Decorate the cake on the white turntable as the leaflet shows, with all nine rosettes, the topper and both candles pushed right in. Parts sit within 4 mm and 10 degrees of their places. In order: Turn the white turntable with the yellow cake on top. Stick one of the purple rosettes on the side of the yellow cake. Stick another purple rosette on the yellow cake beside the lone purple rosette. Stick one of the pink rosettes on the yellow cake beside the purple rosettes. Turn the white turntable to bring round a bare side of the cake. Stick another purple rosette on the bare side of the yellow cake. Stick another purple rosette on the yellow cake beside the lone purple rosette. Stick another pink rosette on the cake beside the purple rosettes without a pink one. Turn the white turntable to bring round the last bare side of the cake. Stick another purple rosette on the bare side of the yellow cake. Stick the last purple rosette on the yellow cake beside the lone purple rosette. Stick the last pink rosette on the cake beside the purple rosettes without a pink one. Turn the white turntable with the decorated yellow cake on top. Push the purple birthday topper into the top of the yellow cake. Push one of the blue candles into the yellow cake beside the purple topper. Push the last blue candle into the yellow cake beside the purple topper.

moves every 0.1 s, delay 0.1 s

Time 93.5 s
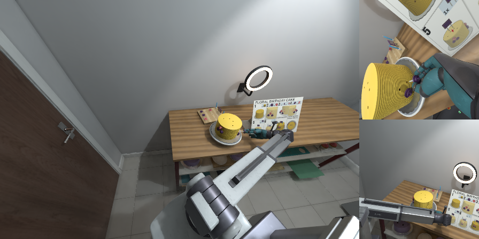C545 R625676392403519517526567570019t515530622i524564623m506565623r492528564l483531556e644647349

hold
R499500501
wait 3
R498499501
hold
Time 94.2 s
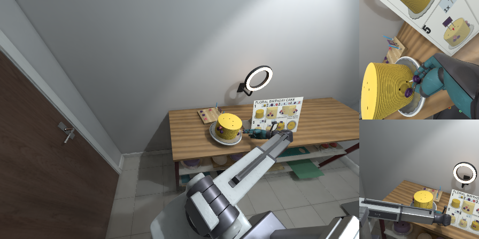C545 R624677392403520517526567570019t515530622i524564623m506565623r492528564l483531556e644647349

hold
R499499500
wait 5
R498500501500501500500
R495500501500503501500
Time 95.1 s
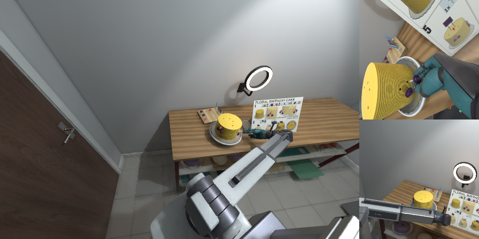C545 R624676393403520517526567570019t515530622i524564623m506565623r492528564l483531556e644646349

R494500501500504501500
R494500501
R496500501
R497500501t502511497i499493499
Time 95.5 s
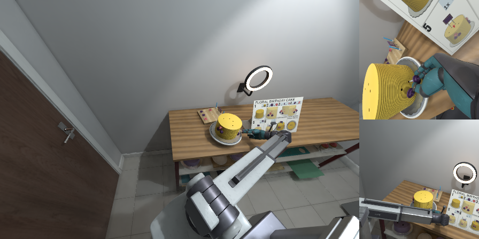C545 R622677393404519521528567569019t515530622i524564623m506565623r492528564l483531556e641647348

R497500501
hold
R497499501
R497499501
